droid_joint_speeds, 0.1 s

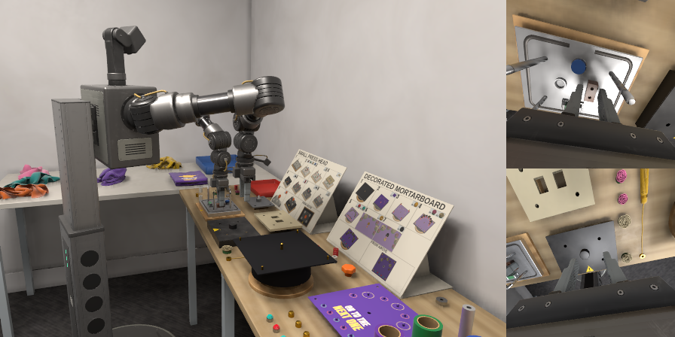R joints 106 42 -124 126 -65 -3 6, 417 -291 166, 0 0 -100, -28 -96 0, 46. L joints 89 -7 -124 83 -56 3 -14, 475 -8 51, -1 0 -100, -28 -96 0, 28. Torso joints 823. Base. Camera -367 -1460 611, 56 80 -23, 82 -57 1

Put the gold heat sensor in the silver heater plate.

[0.00, -0.01, 0.00, -0.01, 0.00, 0.01, 0.01, 0.58, 0.47, 0.39, 0.27, 0.65, -0.21, 0.12, 0.16, 0.74, 0.000, 0.000, 0.000, 0.00]
